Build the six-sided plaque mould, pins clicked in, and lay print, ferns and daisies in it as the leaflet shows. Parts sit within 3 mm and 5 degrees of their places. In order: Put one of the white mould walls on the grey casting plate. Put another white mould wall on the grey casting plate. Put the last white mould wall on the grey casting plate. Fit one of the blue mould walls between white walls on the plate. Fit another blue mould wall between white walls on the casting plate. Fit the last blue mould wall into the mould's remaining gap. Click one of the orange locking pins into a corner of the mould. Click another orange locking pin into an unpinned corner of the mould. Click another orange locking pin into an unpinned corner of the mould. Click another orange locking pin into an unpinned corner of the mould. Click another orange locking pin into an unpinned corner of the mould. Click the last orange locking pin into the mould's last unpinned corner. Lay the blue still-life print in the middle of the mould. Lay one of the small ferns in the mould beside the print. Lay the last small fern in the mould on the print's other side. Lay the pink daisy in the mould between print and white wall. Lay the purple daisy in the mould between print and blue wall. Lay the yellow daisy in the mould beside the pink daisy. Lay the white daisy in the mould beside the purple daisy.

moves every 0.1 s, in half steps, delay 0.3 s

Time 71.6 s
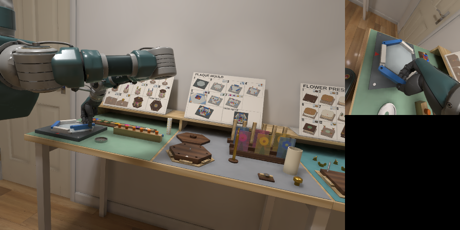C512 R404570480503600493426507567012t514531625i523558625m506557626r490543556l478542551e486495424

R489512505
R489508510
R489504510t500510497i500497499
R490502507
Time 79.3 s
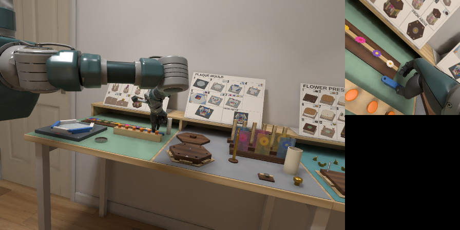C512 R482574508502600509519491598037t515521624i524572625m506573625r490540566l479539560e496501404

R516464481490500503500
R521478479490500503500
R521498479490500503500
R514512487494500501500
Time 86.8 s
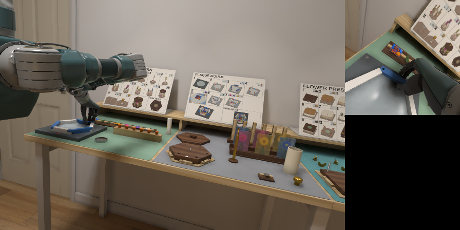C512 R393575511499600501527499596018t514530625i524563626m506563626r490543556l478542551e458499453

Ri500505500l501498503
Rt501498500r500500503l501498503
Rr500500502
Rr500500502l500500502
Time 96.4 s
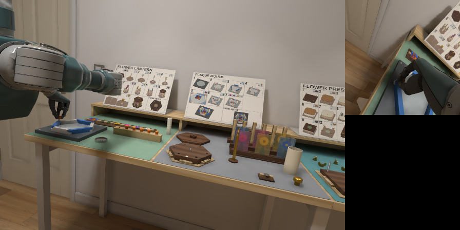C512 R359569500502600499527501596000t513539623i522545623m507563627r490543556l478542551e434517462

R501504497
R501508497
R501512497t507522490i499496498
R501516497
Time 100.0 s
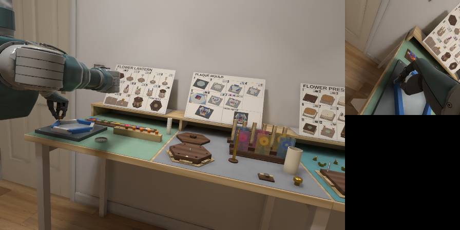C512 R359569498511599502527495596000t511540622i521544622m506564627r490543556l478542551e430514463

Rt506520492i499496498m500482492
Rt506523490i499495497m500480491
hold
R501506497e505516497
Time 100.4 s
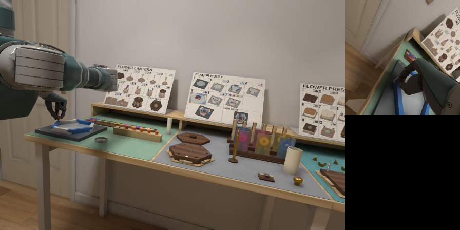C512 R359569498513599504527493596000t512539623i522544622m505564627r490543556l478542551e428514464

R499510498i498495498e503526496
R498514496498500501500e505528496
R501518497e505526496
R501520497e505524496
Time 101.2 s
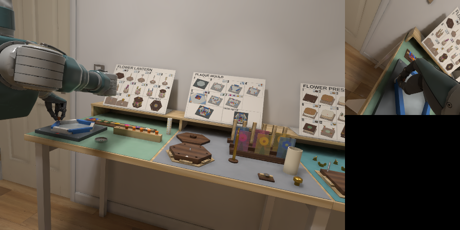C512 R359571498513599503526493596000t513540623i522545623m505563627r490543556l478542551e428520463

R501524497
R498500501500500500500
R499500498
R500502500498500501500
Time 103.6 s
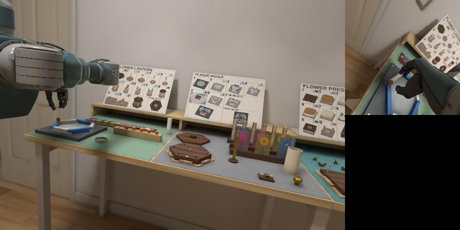C512 R365551498512599503526494596033t515523624i524571626m506571625r490541564l478540558e434503463

R627500492498500505500e623510437
R627500492498502505500
R628500494498502505500
R626500495498500505500
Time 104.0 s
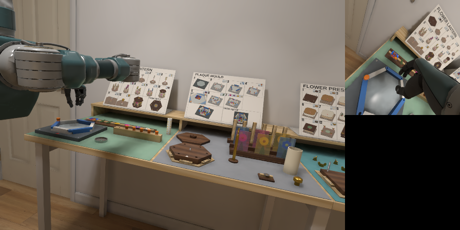C512 R392550497508600502527496596032t515523624i524570625m506571625r490541565l479540559e459501453

R625500493498500505500e594520400
R625500493e582526398
R626502495499500503500e569516398
R620506496498500505500
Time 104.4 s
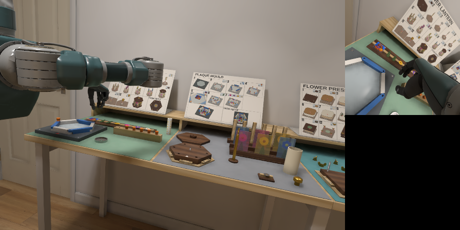C512 R419550496503600500527499596032t515523624i524570625m506571625r490541565l479540559e481504433

R608516495
R578544496499500503500
R548570499
R521584499
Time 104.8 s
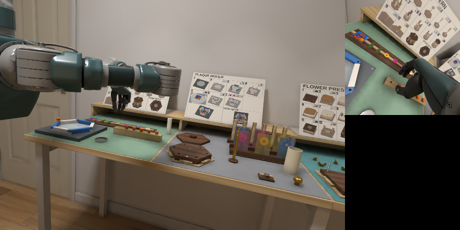C512 R441552495500600499527500596032t515523624i524570625m506571625r490541565l479540559e493507413

R506580499
R497558499
R496532500
R497512499
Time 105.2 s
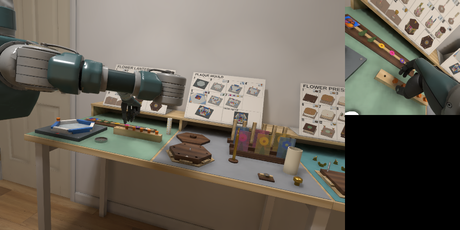C512 R448568495500600499527501596032t515523624i524570625m506571625r490541565l479540559e495514407

hold
hold
hold
hold
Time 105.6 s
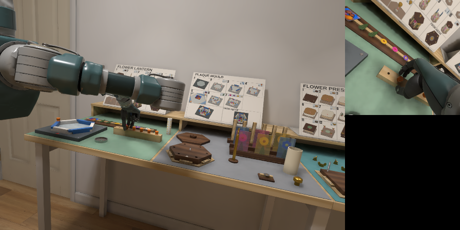C512 R448572495500600499527501596032t515523624i524570625m506571625r490541565l479540559e494516407

hold
R496498500
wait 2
R497498499
hold
R497498499t500502500i500497500m500497500
R496496502t500504500i500495500m500495500
R495494504502502499500t500504500i500495500m500495500
R495494503t500504500i500494500m500495500
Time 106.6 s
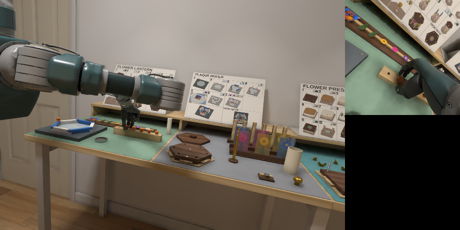C512 R447572495500600499527501596031t515524624i524570625m506570625r490541565l479540559e494516407

R496498500500500500500t500504500i500494500m500495500
Rt500504500i500494500m500495500
Rt500504500i500494500m500495500
R497498499t500504500i500494500m500495500
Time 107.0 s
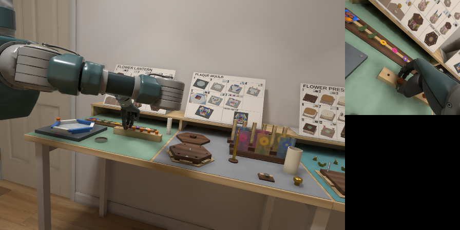C512 R447571496500600500528500596020t515529624i524562626m506563625r490541565l479540559e494516408

Rt500504500i500494500m500495500
Rt500499500i499499499m500495500
Rt500502500i499498499m500499500
Rt501512496i498492497m500495497r500500499
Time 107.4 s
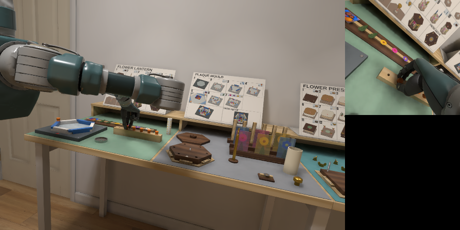C512 R447571496500600500528500596011t515531625i525557627m506557626r490541565l479540559e494516408

Rt502523492i498487496m499492495r500500497l500500497
R497498499m499491495
R497490499i497488496r500500497
R497478499t503520493r500500497l501500498
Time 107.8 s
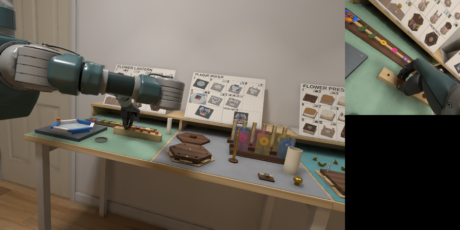C512 R447571496500600500528500596008t515533624i525556626m506556625r490541564l479540558e494516408

R497458499l501501498
R493440499r500500497l501501498
R475432494l500500498
R452438488r500501497l500500498
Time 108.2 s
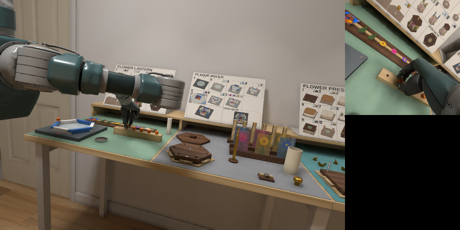C512 R447567496500600500528500596007t514533624i525555626m506556625r490541561l479540555e494514408

R417458480500500500500
R392480474
R375494471t504521492i497488495m500490495r499501498l500501499
R370498469t504524491i496487495m500489495
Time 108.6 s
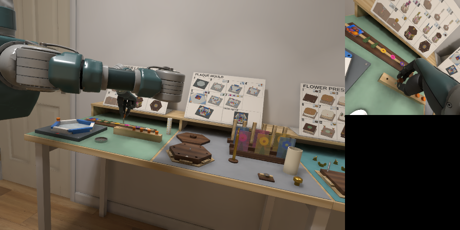C512 R438555493500600500528500596007t514533624i525555626m506556625r491541558l479540553e493509413

R369498467t504527490i496486494m500488494r499501499l500501499
R369500467t504528488i496485493m499487493r500501499l500501499
R369500467
R369500467
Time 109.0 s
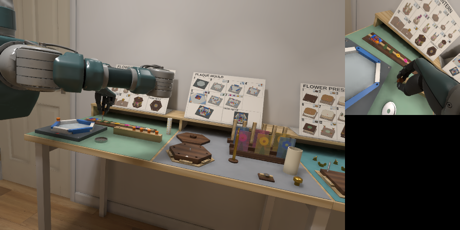C512 R412554487500600500528500596007t515534624i524555626m506556625r490542556l478541552e482509432

R369500467
R374504467
R391516472
R417530480
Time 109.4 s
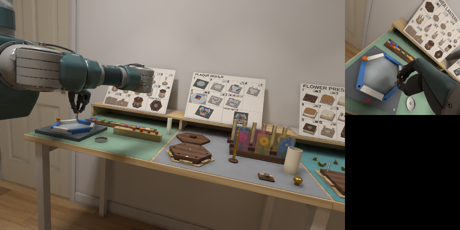C512 R385554480500600500528500596006t514534624i526554626m506556625r490543556l478542551e461509452

R452536488e452466521
R479532492
R495518498
hold
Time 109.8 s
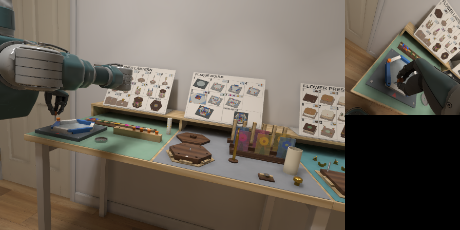C512 R367559476500600500528500596006t514534624i526554626m506556625r490543556l478542551e442508460

hold
hold
hold
R496500497503498501500
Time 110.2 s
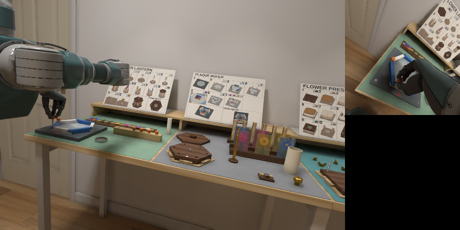C512 R366561476500600500528500596006t514534624i526554626m506556625r490543556l478542551e442506461

R497502499505498502500
R497506499504500500500
R499510498
R497512499e500512500
R497512499t505527489i495485493e504526498
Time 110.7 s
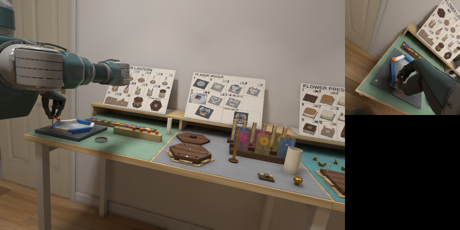C512 R366562476499600502527498596006t514534624i526554626m506556625r490543556l478542551e442507461

R499512498e505530497
R499512498e501526497
R499512498e501524497
R497510499e499516498
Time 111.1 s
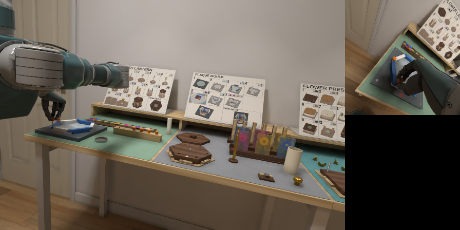C512 R366565476499600502527498596006t515534624i526554625m506556625r490543556l478542551e442511461

R499512498e504510498
R499516498e502504499
R499516498e499510498
R499514498e503520496
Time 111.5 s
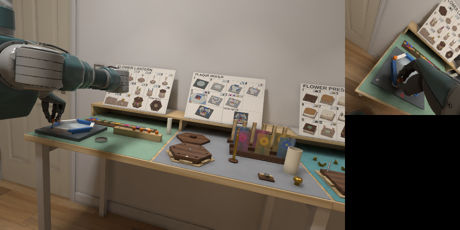C512 R366567476499600502527498596006t515534624i526554625m506556625r490543556l478542551e442514460

R499514498e502530495
R499516498e502530495
R499518498e500524496
R499518498e503518496
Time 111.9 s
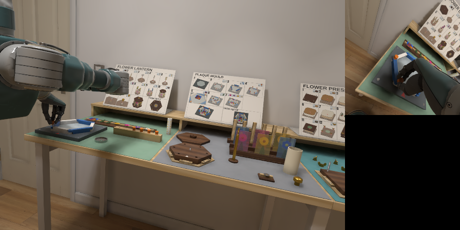C512 R366568476499600503527498596006t515534624i525554625m506556625r490543556l478542551e442517460

R499516498
R499516498
R499514498
hold
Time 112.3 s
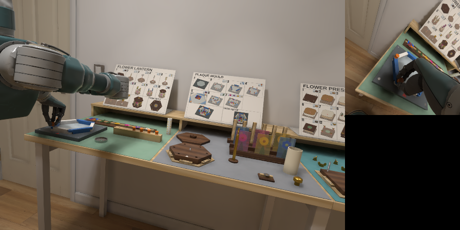C512 R366571476499600502527498596006t515534624i525554625m506556625r490543556l478542551e442521459

hold
Rt504520493i496489496m500491496
R499508498t501506499i499497499m500497499
R499506498t500499500i500501500m500501500
R499504498t500499500i500501500m500501500
R499494498t500499500i500502500m500502500
R498476496t500498500i500502500m500502500
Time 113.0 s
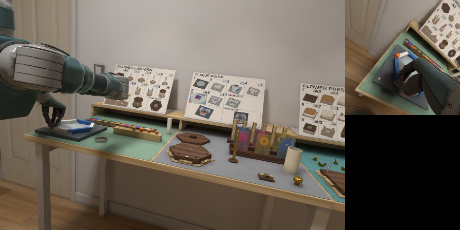C512 R366571476499600502527498596009t514532624i526556626m506557625r490543556l478542551e442521459

R501446497t500495500i501510500m500506500r500499502l500499501
R506424499t501489499i500515499m500511500r500499504l500498503e509442505
R529426504t501493500i499512499r500498507l501498506e533416495
R555438509i498506500l500499504
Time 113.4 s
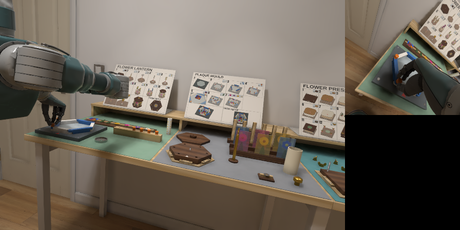C512 R366563476499600502527498596018t514529624i526562626m506562625r490542557l478542551e442518460

R587462514r500499503e589406455
R609484519r500500502l500500502e608422435
R621494522r500500502e619466419
R624500523r500500502
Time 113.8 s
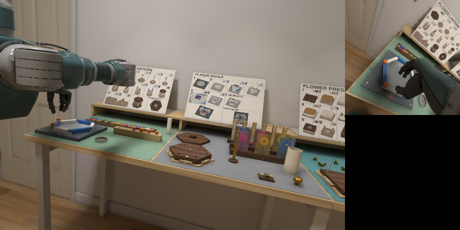C512 R380553479500600503528498596033t515523624i524571625m506570625r490540563l478540556e453501456

R624500523r500500502l500500501e605512401
R621500522497500499500r500500502l500500501e595520397
R619498523m501501500
R620500524
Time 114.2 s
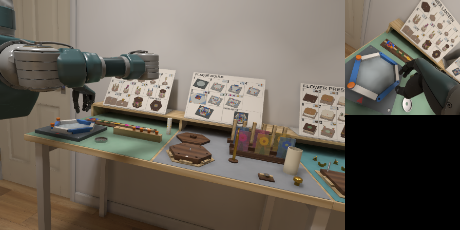C512 R407553483499600502527498596033t515523624i524571626m506570625r490540565l478540558e477497437

R622500523
R621500522l501499501
R619502521499500498500
R610510521
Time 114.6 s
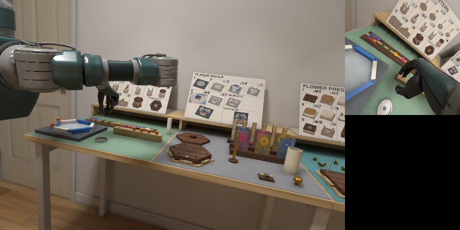C512 R429553488499600501527499596033t515523624i524571626m507571625r490540566l478540559e491500416

R587532516
R561556511
R529572506
R508572503
